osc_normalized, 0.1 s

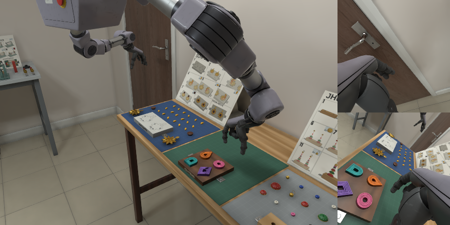R 235 -484 104, 0 0 -100, 39 92 0, 47, tips 15 4 125, 24 88 126, 5 43 74, -11 41 65, -27 38 59. L 593 425 158, 0 0 -100, -100 0 0, 96, tips 15 12 123, 26 -105 124, 5 -106 125, -16 -106 122, -40 -102 103. Base. Camera -482 -837 614, 66 61 -44, 67 -74 -3

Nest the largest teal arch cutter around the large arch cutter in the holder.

done
